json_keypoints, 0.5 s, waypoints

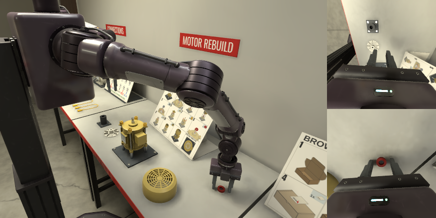R 465 -450 14, 0 0 -100, 59 -81 0, 50. L 357 271 240, 0 0 -100, 100 -10 0, 26. Base. Camera -85 -748 635, 57 70 -43, 78 -62 2
{"right": {"points": [465.5, -449.3, 133.9, 445.0, -421.6, 13.8, 485.9, -477.9, 14.0]}, "left": {"points": [357.4, 271.6, 360.0, 379.6, 268.9, 239.9, 334.1, 273.3, 240.1]}, "base": [0.0, 0.0, 0.000]}

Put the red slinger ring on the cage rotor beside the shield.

{"right": {"points": [465.6, -449.2, 133.8, 459.4, -441.5, 13.8, 471.2, -457.7, 13.8]}, "left": {"points": [357.7, 271.5, 359.9, 379.8, 268.8, 239.8, 334.3, 273.2, 240.0]}, "base": [-0.1, 0.0, 0.000]}
